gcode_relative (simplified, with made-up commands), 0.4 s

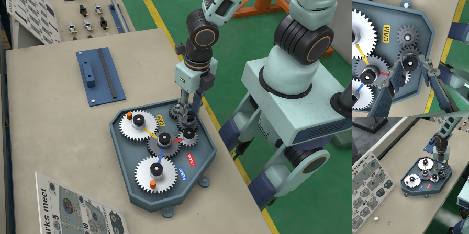R 298 -32 101, 0 -1 -100, -91 -42 0, 38. Base. Camera 605 551 828, -27 -60 -75, -94 34 7

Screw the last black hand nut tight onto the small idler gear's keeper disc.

G91 G1 X0.0 Y0.0 Z0.0 A0.0 B0.0 C0.0 S18.2
